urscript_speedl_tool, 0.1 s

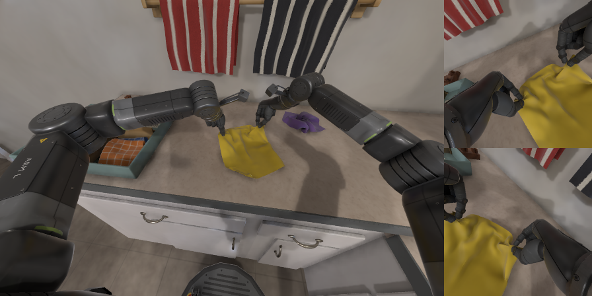R 156 359 511, -21 97 -8, -32 1 95, 0, tips 18 41 122, 18 56 124, 7 45 63, -10 43 56, -22 42 51. L 1 358 461, 22 98 2, 10 0 -100, 0, tips 15 -39 123, 17 -53 124, 7 -45 63, -10 -43 56, -22 -42 51. Base. Head 8 42. Camera 430, 0 69 72, 100 1 0

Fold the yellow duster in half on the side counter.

speedl(in_tool([0.033, -0.081, -0.092, -0.06, -0.05, 0.22]), a=5) # right
rq_move(255) # right
set_thumb([0.000, 0.000, 0.000]) # right
set_index([0.000, 0.000, 0.000]) # right
set_middle([0.000, 0.000, 0.000]) # right
set_ring([0.000, 0.000, 0.000]) # right
set_little([0.000, 0.000, 0.000]) # right
speedl(in_tool([-0.008, 0.034, -0.107, -0.02, -0.08, 0.16]), a=5) # left
rq_move(255) # left
set_thumb([0.000, 0.000, 0.000]) # left
set_index([0.000, 0.000, 0.000]) # left
set_middle([0.000, 0.000, 0.000]) # left
set_ring([0.000, 0.000, 0.000]) # left
set_little([0.000, 0.000, 0.000]) # left
set_base([0.000, 0.000, 0.00])
set_head([0.00, 0.00])
